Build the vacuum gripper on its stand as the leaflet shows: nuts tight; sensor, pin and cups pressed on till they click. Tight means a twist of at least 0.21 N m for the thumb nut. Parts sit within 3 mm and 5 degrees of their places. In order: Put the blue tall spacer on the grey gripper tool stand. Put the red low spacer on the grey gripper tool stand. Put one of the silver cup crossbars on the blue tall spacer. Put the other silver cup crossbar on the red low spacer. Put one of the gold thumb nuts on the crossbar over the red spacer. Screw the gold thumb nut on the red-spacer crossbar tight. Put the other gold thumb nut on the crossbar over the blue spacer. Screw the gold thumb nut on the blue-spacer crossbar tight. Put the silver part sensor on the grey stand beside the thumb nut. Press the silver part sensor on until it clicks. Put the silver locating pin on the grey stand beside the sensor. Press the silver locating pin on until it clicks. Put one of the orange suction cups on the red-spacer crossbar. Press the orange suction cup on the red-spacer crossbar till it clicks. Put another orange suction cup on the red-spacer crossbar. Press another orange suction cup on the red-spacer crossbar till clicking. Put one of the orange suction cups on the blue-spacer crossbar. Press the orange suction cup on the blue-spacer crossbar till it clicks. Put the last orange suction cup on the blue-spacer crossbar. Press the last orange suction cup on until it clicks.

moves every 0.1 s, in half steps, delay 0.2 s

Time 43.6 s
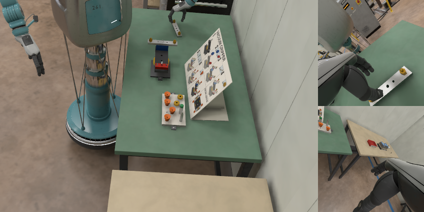C547 R394766548500600500558500418096t515488623i521606624m504606625e354669612 L560824737500600500598501521051t515486624i521420626m504420625e542730767

hold
hold
L502514499t500495500i500503500m500503500
L502528499t500490500i500509500m500508500e527498475
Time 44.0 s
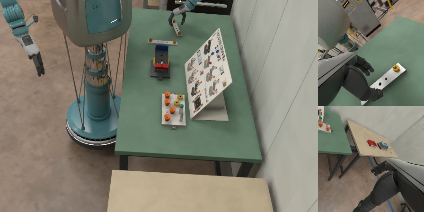C547 R394766548500600500558500418096t515488623i521606624m504606625e354668612 L561829738500600500598500521051t515486624i521420626m504420625e546730764

L502532499t500487500i500512500m500512500e532498467
L500530500t500493500i500509500m500508500e528500469
L500526500t501493499i500505499m500502500e522502473
L500520500t501500500i500503500m500502500
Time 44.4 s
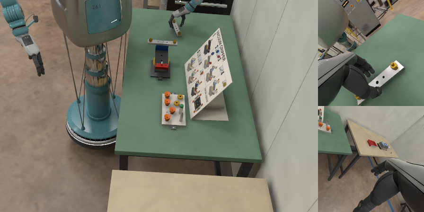C547 R394766548500600500558500418096t515488623i521606624m504606625e354668612 L561834738500600500598500521036t515478624i521427626m504427625e550730759

L500512500t500498499i500504499
Lt501487496i499511497m500506498
Lt502476492i499517495m500508497
Lt502474492i499517495m501508497
